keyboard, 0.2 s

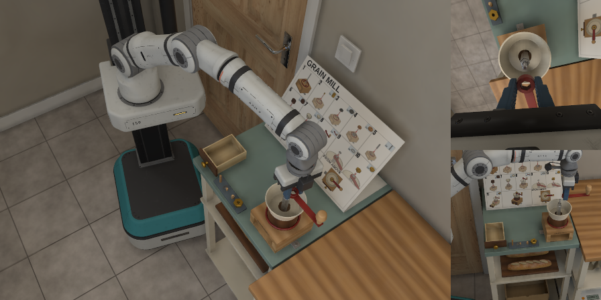R 177 986 575, 0 100 0, 91 0 42, 29. Base. Camera 1224, 0 81 58, 100 0 0

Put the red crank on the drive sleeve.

> x29
